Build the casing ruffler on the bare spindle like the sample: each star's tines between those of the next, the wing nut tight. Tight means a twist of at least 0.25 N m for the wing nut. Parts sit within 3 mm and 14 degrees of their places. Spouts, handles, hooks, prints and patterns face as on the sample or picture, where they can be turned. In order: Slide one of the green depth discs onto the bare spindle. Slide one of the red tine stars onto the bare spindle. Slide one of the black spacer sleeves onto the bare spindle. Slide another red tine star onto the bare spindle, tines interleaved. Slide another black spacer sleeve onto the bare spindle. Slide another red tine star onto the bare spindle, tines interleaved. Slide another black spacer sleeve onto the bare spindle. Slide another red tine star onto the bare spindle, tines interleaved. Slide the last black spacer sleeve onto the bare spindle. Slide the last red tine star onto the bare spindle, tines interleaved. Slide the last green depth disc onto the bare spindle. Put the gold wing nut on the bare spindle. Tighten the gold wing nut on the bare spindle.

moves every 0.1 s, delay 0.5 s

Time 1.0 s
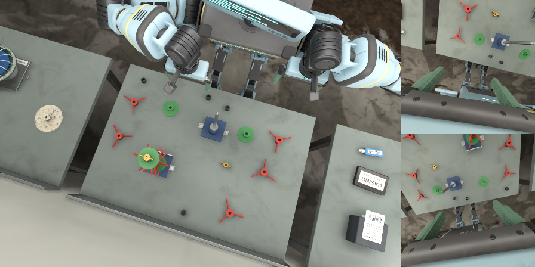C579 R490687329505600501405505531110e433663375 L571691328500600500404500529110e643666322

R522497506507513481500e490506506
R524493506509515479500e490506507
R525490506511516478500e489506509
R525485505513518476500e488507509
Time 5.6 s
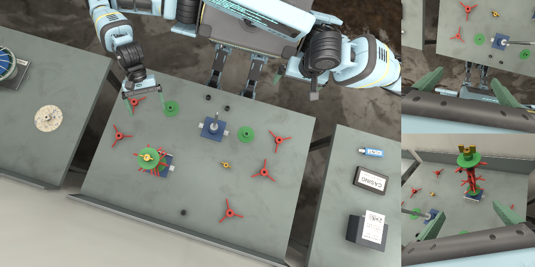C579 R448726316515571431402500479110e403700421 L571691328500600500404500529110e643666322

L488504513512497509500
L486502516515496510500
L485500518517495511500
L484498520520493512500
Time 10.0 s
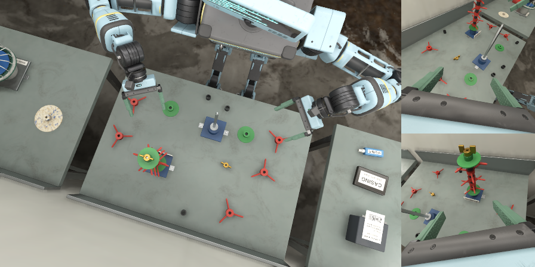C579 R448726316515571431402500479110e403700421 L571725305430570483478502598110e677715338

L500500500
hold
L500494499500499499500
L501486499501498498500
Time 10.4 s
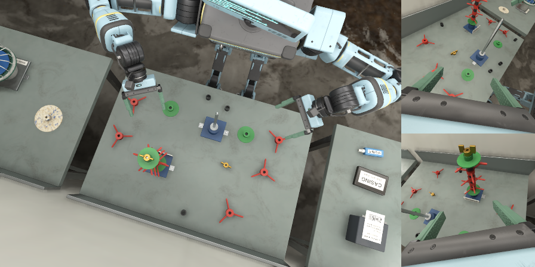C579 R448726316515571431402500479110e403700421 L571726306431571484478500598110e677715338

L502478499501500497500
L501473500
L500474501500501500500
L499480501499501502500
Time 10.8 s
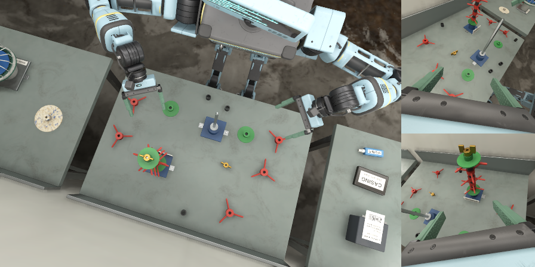C579 R448726316515571431402500479110e403700421 L572724306432572484477501597110e677715337

L498488501
L499493500500500502500
hold
hold
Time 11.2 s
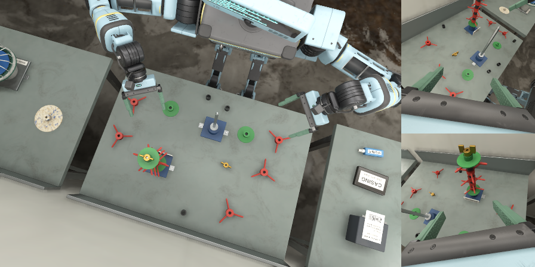C579 R448726316515571431402500479110e403700421 L572714306433573484478500597110e673714331

hold
B500499496
B499497484
L499500500 B499495466
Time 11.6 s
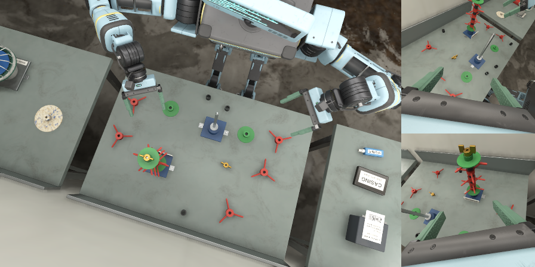C579 R448726316515571431402500479110e403700421 L572711306431571484478500598110e672713331

B498493450
B498491441
B497490439
B498491444
B498493455
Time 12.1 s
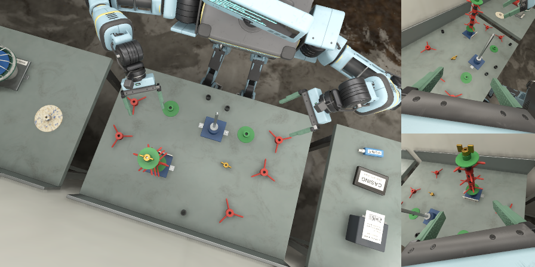C579 R443726322511571431401500484110e402700429 L565711306431571488483500599110e667713325

B499495472
hold
hold
hold
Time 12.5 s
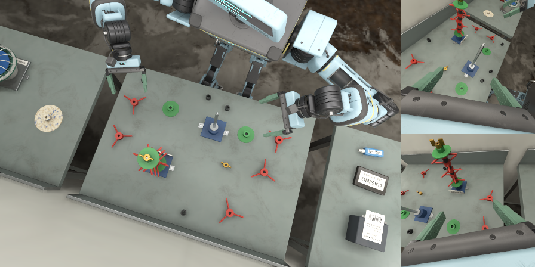C579 R426726342500571430400500499110e403700457 L544711307430571499499500600110e646713308

hold
hold
R500506501 L503507500
R501513501 L508516499
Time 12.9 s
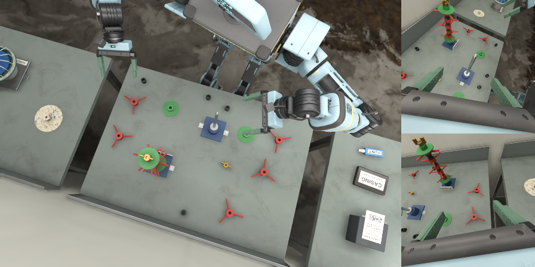C579 R419726352496571430400500506110e404700465 L535711308430571504505500600110e639713304

R502520501 L513525497
R501525501 L515532495
R501531503 L516539492
R500535504500500500460 L517544491500500499460
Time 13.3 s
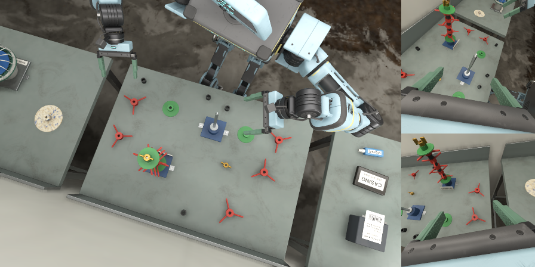C579 R420726352495571430400500506110e404700465 L535711308430571504505500600110e640713305

R500536505500500500460 L518546493500500499460
R500536506500500500460 L518546496500500500460
R500536506500500500469 L519546499500500500460
R500536505 L519546502
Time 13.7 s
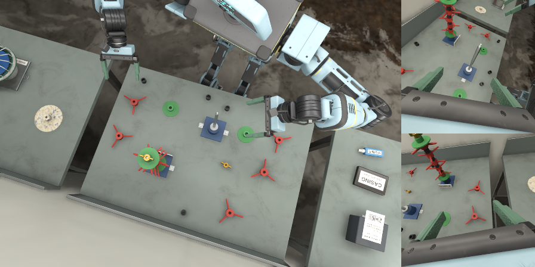C579 R420736352495571430400500506110e404704467 L541723307430571504505500600110e652712317

R499536502 L518546505500500500500
R499536500 L516546507e505495510
R500531497 L512542507
R500527494 L506537506
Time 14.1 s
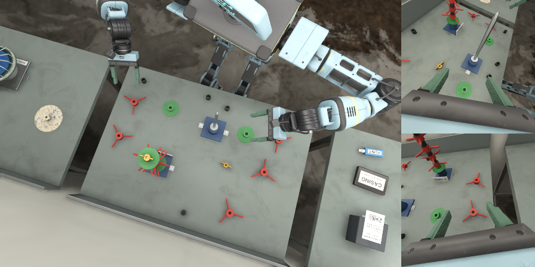C579 R420752355495571430400500506067e405709469 L548743304430571504506500600071e661705329

R499520493 L500529504500500500500
R499515493 L496521503
R500509495 L496513502
R500504497 L497507500
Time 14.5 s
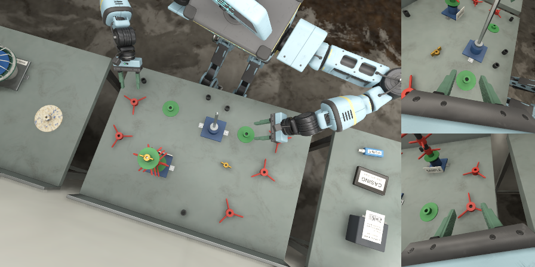C579 R420767355495571430400500506058e404711467 L556763306430571504506500600053e663702333

hold
R500500500
hold
hold
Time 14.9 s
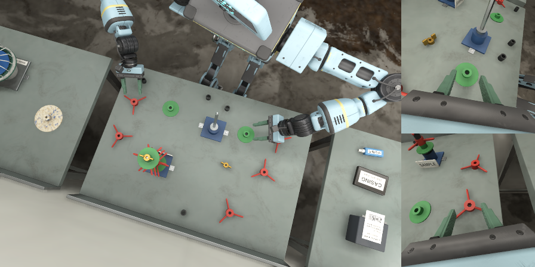C579 R420775352495571430400500506058e403712462 L555774308429571504506500600053e661705330

L496505500
L491511500
L488516500
L487517499
L489514500
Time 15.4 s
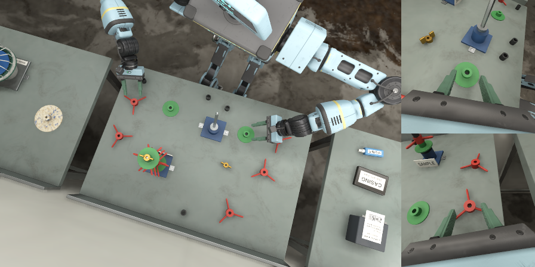C579 R420776352495571430400499506058e402712462 L555776308429571504506500600053e661706329

L491511501500499500460
L495506500500499500460
L498503500500500500460
L499501500500500500468
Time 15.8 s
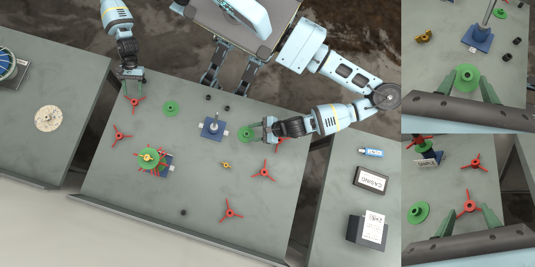C579 R420776352495571430400499506058e402712462 L549782308429571504506500600053e658712324

L500501500
hold
hold
L500493500500501500500
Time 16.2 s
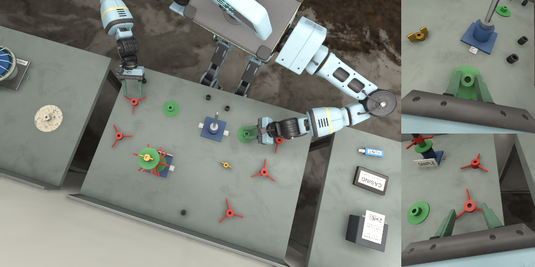C579 R420776352495571430400499506058e402712462 L548785308429571504505500600029e656716322

L498483499
L495473496500503500500
L492466494500506500500
L489460490500508500500
L488455488500509501500
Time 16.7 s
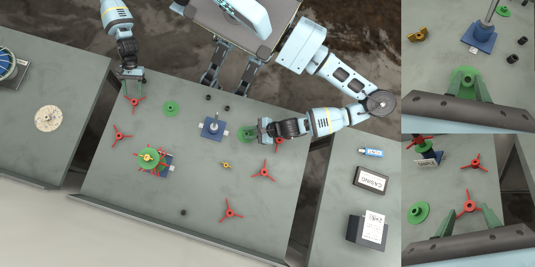C579 R420776352495571430400499506058e402712462 L548784308429571504505500600029e656715322

L492452487500508501500
L497451487500506500500
L501450489
L503451491500501500500
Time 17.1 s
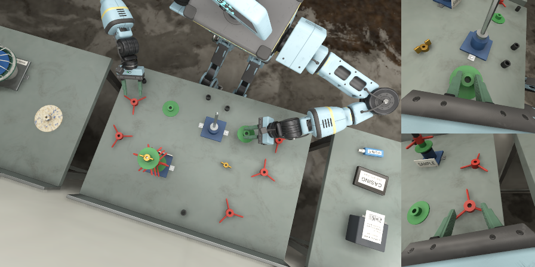C579 R420776352495571430400499506058e402712462 L545772306430571508512500599029e656714321

L502450493
L499450496
L493451501e486499483
L486454506
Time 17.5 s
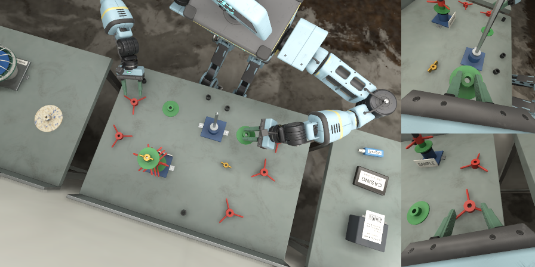C579 R420776352495571430400499506058e402712462 L542751300431571516522500598029e653714318

L476461512500502500500
L467470517
L460479522500503501500
L458485523500504501500
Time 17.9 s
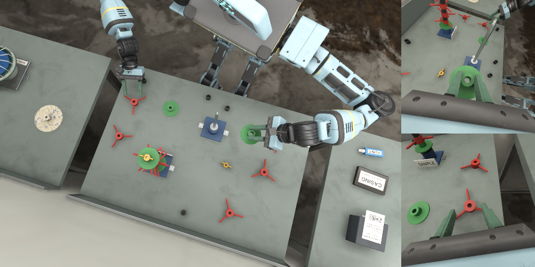C579 R420776352495571430400499506058e402712462 L543729298431571516522500598029e649714313

L461492520500503500500e460495478
L466497517500503500500
L472499512
L479501508500502501500
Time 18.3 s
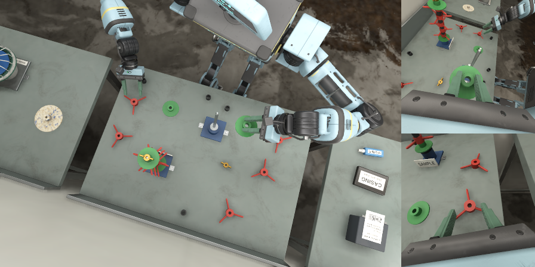C579 R420776352495571430400499506058e402712462 L532713304432571517524500597029e632714300

L487501504
L493501502500501500500
hold
hold
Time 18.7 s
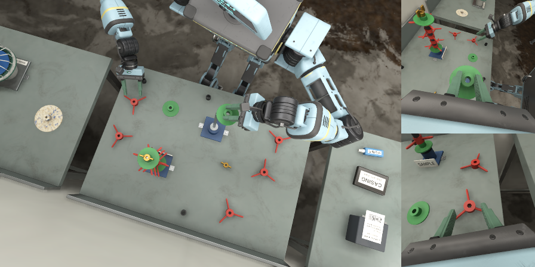C579 R419776352495571430400499506058e402712462 L516710313433571521529500596029e616713292

L500500500
hold
R500501499 L500502500
R499506496 L499507500
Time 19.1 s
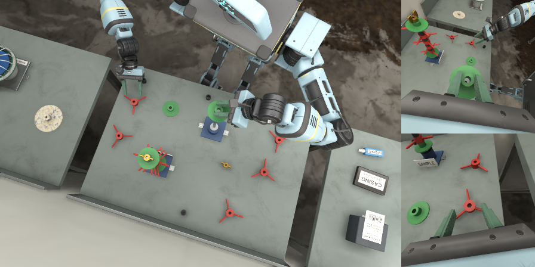C579 R420776352495571430400499506058e402712462 L510711315433571522531500595029e612713291

R498512491 L499514501
R498516488 L499517500
R498517487 L500517499
R499515488 L500516500
R500511491500500499460 L500517500
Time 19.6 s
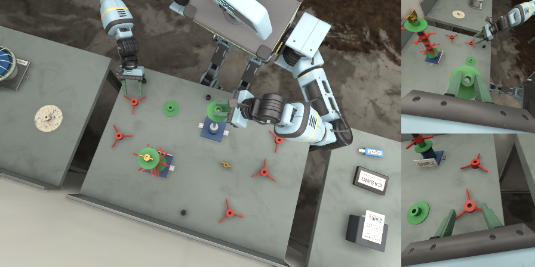C579 R419777351495571430400499506058e402712460 L510712315433571522531500595029e612714291

R500506495500500499460 L500520500
R499502498500500500460 L500524500
R500501499500500500462 L500529500
L500535500e510512505
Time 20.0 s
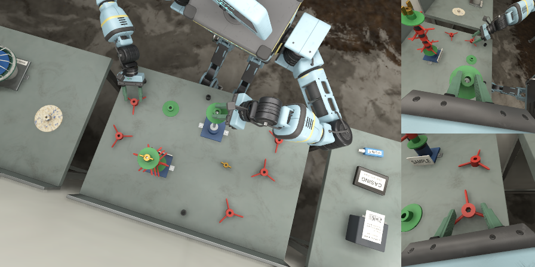C579 R419784345495571430400500506058e401714453 L510720315433571522531500595029e614718292

Re501498499 L500542500e511514506
L500546500e510518508
L500545500e509517508
L500543500
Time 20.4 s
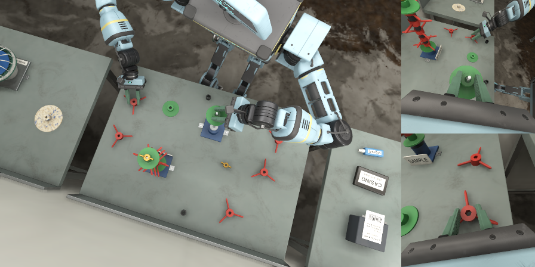C579 R418785344496571430400500506035e400715451 L510732315433571522531500595029e617722293

L501539500
L501533500
L500528500
L499523500
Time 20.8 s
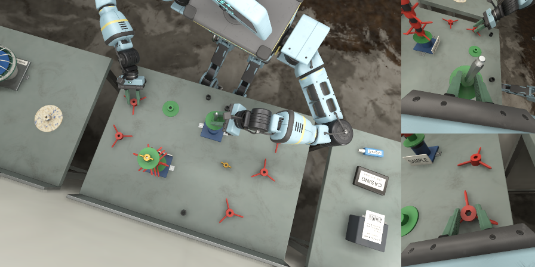C579 R418785344496571430400500506035e400714451 L510749315433571522531500595029e621729296

L500519500
L500514500
L500509500
L499504500
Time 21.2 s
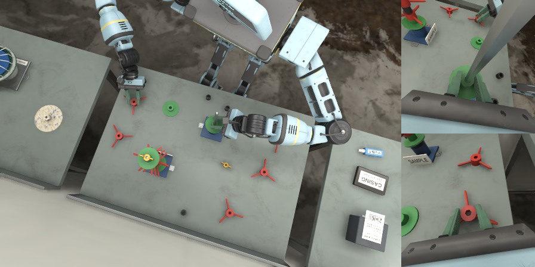C579 R418785344496571430400500506035e400714451 L510765315433571522531500595029e624735299

hold
L500501500
hold
L499501500500500500518
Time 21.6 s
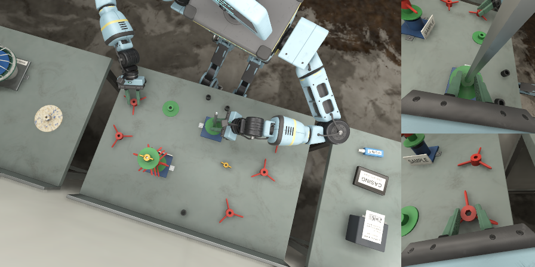C579 R418785344496571430400500506035e400714451 L510770315433571522531500595029e624738300

hold
hold
hold
hold
hold
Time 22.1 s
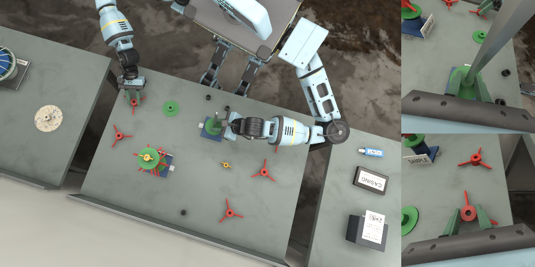C579 R418785344496571430400500506035e400714451 L510771315433571522531500595037e624738300

hold
hold
hold
hold
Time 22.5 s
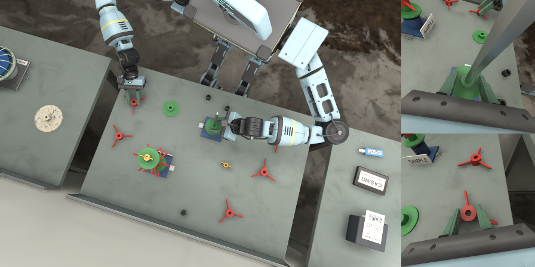C579 R418785344496571430400500506035e400714451 L510771315433571522531500595047e624738300

hold
hold
hold
R501492500 L506496497
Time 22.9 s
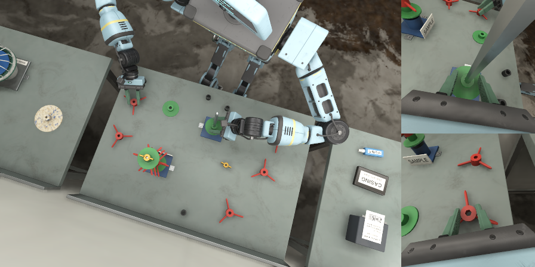C579 R418785344496571430400500506035e400714451 L510771315433571522531500595047e624738300

R504483499 L512491495500499499500
R512474496 L519486490499498499500
R519469494500499501500 L522485484499497498500
R527465491 L516489474499493496500
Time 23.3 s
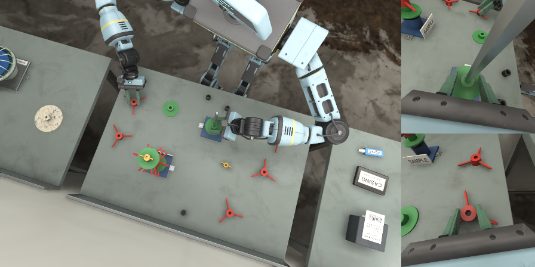C579 R419785344496571430400500506035e400714451 L510770315433571522531500595047e624738300

R534465489499498500500e499484481 L508495465499489494500
R537466488 L498500461499487494500e491495493
R538466488500498500500 L490503460500486495500
R539467488500497500500 L486503460500486497500
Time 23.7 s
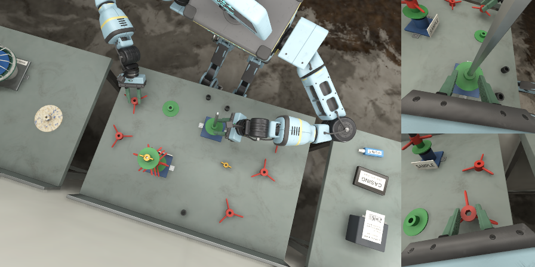C579 R423776343496571430400500506035e400711451 L517765311433572519528501596047e631733302

R539467488500497499500 L485501459500487498500
R538466488500497499500 L485499459500487499500
R537465488500497500500e509474469 L484498459499486500500
R536464488500496500500e512471471 L483497459499487501500
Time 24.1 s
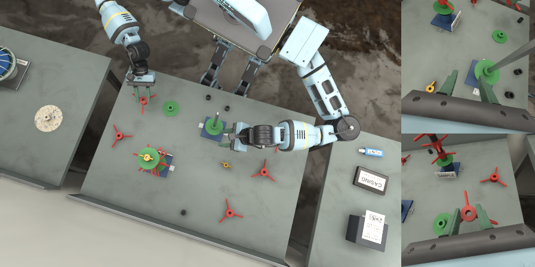C579 R439761338497571430400500503035e400704441 L516765295437577507510500599047e628731300

R536463488500496500500e514471472 L482498459499487501500
R535463487499496500500e516472474 L482499459499487502500
R535464487499496500500 L482501459499487502500
R536465488500496500500 L481502460499487503500e475500494
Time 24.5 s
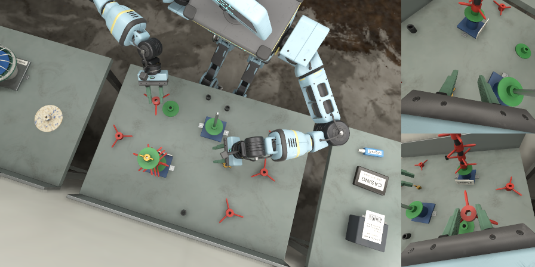C579 R455746332501571430400500499035e402694427 L509765277438579494490500599047e618733296

R537465488500496500500 L480502460498487503500
R539468486500496500500 L481507461498487503500
R541472485500495500500e524486471 L480509462498487503500
R544477485499495500500e525493467 L480511463498487503500
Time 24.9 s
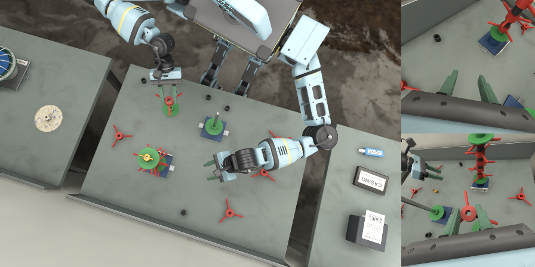C579 R471730327505571430400500493035e409682415 L501765259439577482471500596047e607734293

R545482485499496499500 L480513464497487503500
R542488486500496499500 L482514469497488502500
R537493488500496500500 L485515476498490502500
R529498491499497500500 L488513483499492501500
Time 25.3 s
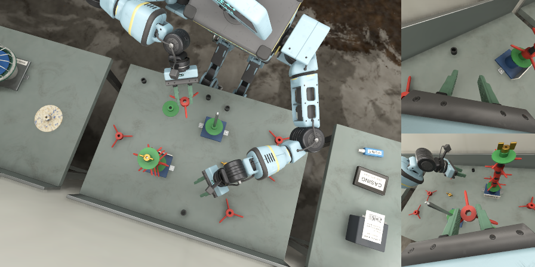C579 R490715320510571431401500486035e419673403 L491767240441574467451500587047e594735291

R522500493499498500500 L491511489499494500500
R514501496e511497493 L494507494499496500500
R507501498500499500500e506497497 L497504497500497501500
hold
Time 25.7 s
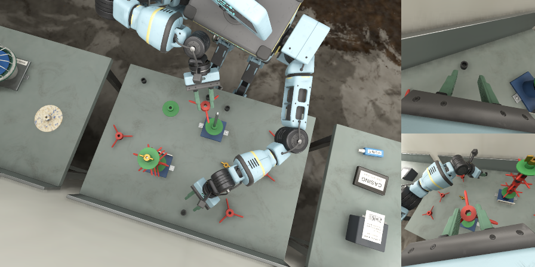C579 R506711314514572431402500481035e430670390 L484773229445571457439500579047e581737292

R501500500
hold
hold
R500505501 L497506497
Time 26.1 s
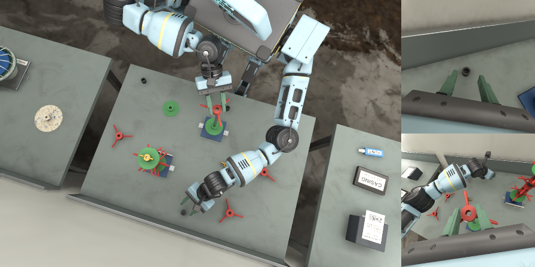C579 R513711312515571431402500479035e435669386 L481776226448571453433500574047e575738293

R500510501 L494511493
R500512501 L492515491499500499500
R500512500 L491515490
R500513500 L492514491
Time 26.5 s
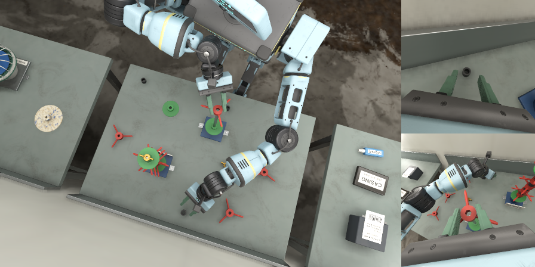C579 R513711312515571431402500478035e436669385 L481776226447571453433500574047e575738293

R500513500 L493510493500500500460
R501512500 L496506496500500500460
R500512500e500503498 L498502499500500500460
R500514501e500504498
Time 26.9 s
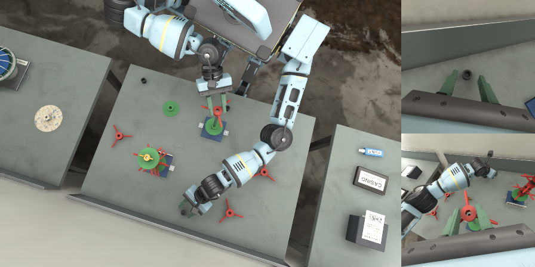C579 R513716312515571431402500478035e435671384 L478782222448571452433501574047e567739295

R500517500e500507496
R500523500e499510494
R500528500e499514492
R500535500e499519490
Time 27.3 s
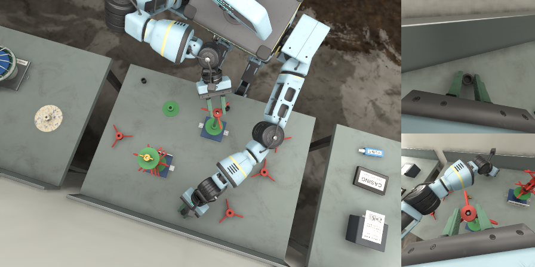C579 R513722312515571431402500478035e435674383 L475785220448571453433501574023e562738297

R500541500e499522489 L500501500
R500542500e501525488
R500541501e501525489
R500536500
